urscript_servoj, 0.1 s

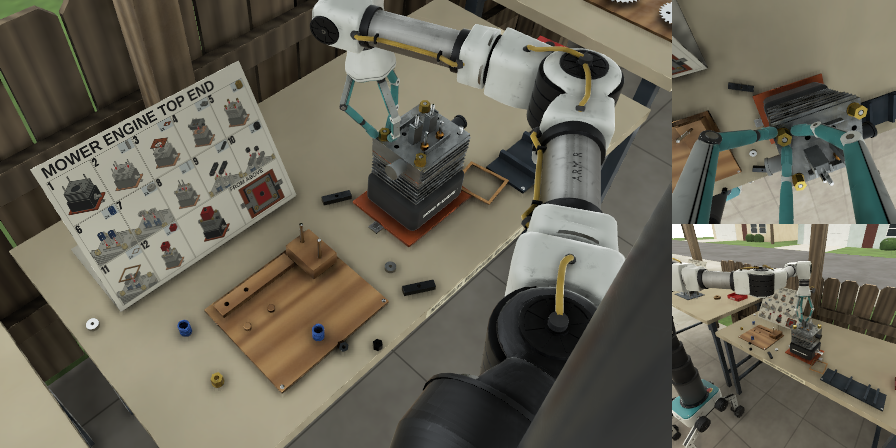R joints 85 72 -86 84 84 -99 156, 493 -621 200, -17 -11 -98, -79 -57 21, 22, tips 0 -17 198, 17 8 200, -12 12 199. Torso joints 401. Base. Camera 8 103 1024, 40 -48 -79, -77 -64 0
servoj([1.4805, 1.2590, -1.5018, 1.4668, 1.4590, -1.7290, 2.7173])
rq_move(223)
set_thumb([0.000, -0.017, 0.198])
set_index([0.017, 0.008, 0.200])
set_middle([-0.012, 0.012, 0.199])
set_torso([0.401])
set_base([0.000, 0.000, 0.0000])

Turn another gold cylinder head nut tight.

servoj([1.4812, 1.2580, -1.5017, 1.4662, 1.4590, -1.7304, 2.7174])
rq_move(217)
set_thumb([0.000, -0.018, 0.198])
set_index([0.018, 0.009, 0.200])
set_middle([-0.015, 0.013, 0.199])
set_base([0.000, 0.000, 0.0002])
